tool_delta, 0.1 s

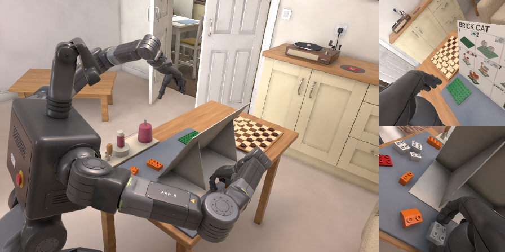R 182 750 847, 0 100 0, -76 0 65, 46, tips 15 16 124, 24 77 126, 6 78 125, -10 40 66, -21 39 59. L -32 477 1115, 0 100 0, -79 0 -61, 96, tips 15 12 123, 21 -106 124, 4 -106 125, -13 -107 122, -28 -104 102. Base. Camera 785, 4 49 87, 100 -8 0

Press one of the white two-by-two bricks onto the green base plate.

R500500502500500500499t500500500i500500500m501500500r500500500l500500500 L500500500500500500500
